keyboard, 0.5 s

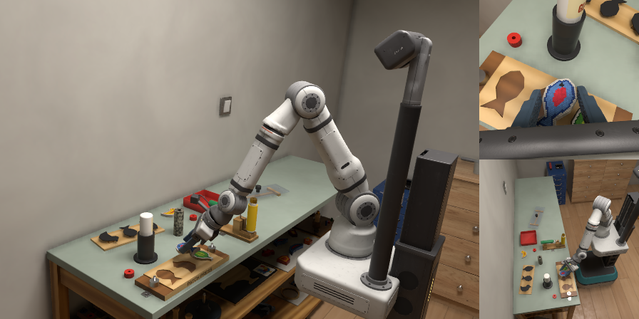R -120 678 1239, -62 76 17, 12 -12 99, 49. Base. Camera 1564, 2 29 96, 100 -8 0

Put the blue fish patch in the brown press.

> a37 f26 s70 k5 j11 x3
